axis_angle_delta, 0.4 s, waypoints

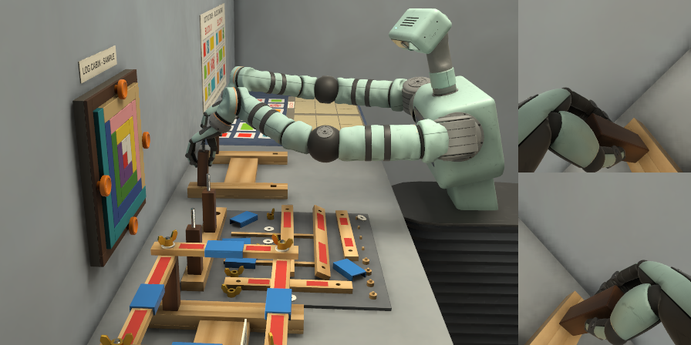R 755 -227 101, -1 -1 -100, 100 6 -1, 22, tips 12 22 104, 19 56 105, 4 57 105. L 744 69 99, -1 0 -100, -100 -3 1, 22, tips 12 -21 104, 17 -56 105, 4 -57 105. Base. Camera 466 1625 625, 7 -94 -33, -100 -8 0

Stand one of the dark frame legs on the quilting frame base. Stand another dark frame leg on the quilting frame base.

right position: 0.2 0.0 0.0; rotation: -0.12 0.93 0.35 0.4; gripper: 0.7; thumb: 0.4 2.7 -1.1; index: -0.2 -1.7 -0.6; middle: 0.0 -1.0 -0.4
left position: 0.4 0.0 0.1; rotation: 0.85 0.53 -0.02 0.5; gripper: 0.7; thumb: 0.4 -2.9 -1.1; index: 0.0 1.9 -0.7; middle: 0.0 0.9 -0.3
